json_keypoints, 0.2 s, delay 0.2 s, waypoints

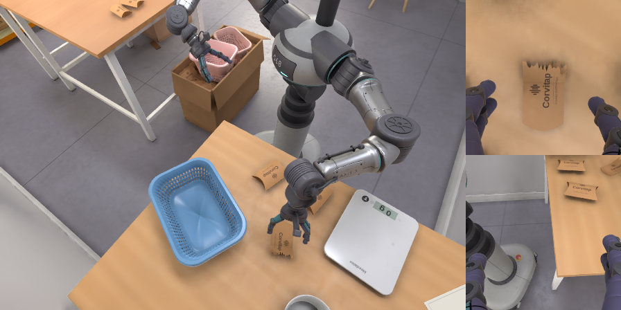R 314 -46 185, -32 74 -59, 90 43 4, 83, tips 0 -50 96, 8 49 97, -8 49 97. L 396 424 83, 26 28 -92, 74 -67 1, 70, tips 0 41 97, 8 -41 98, -8 -41 98. Camera 569 508 699, -24 -47 -85, -86 50 -3
{"right": {"points": [351.8, -134.2, 256.1, 266.9, -67.5, 182.5, 360.2, -23.6, 187.2], "thumb": [0.0, -49.8, 96.1], "index": [7.6, 49.0, 96.9], "middle": [-7.6, 49.0, 96.9]}, "left": {"points": [364.1, 390.9, 193.5, 429.0, 393.9, 83.0, 362.3, 454.7, 82.3], "thumb": [0.0, 40.7, 97.2], "index": [7.6, -40.8, 97.8], "middle": [-7.6, -40.8, 97.8]}}

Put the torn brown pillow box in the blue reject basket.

{"right": {"points": [351.6, -134.1, 256.1, 266.7, -67.4, 182.6, 360.0, -23.4, 187.2]}, "left": {"points": [373.4, 395.8, 157.1, 438.3, 403.4, 46.7, 368.3, 460.8, 46.7], "thumb": [0.0, 41.9, 96.0], "index": [7.6, -41.7, 96.6], "middle": [-7.6, -41.7, 96.6]}}
